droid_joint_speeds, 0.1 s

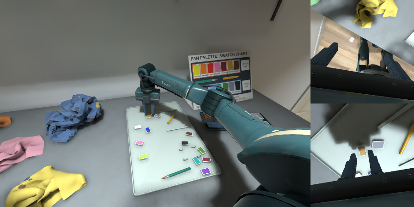R joints 70 34 -62 65 -113 98 64, 581 -280 49, -1 -1 -100, -63 -78 1, 28. L joints -17 128 50 130 134 -86 61, 283 210 283, 0 0 -100, 0 -100 0, 110. Torso joints 335. Base. Head -30 36. Camera 105 -44 479, 70 -40 -59, -50 -87 0

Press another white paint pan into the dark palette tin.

[0.00, 0.00, 0.00, 0.00, 0.00, 0.00, 0.00, 0.75, 0.00, 0.00, 0.00, 0.00, 0.00, 0.00, 0.00, 0.00, 0.000, 0.000, 0.000, 0.00, 0.00, 0.00]
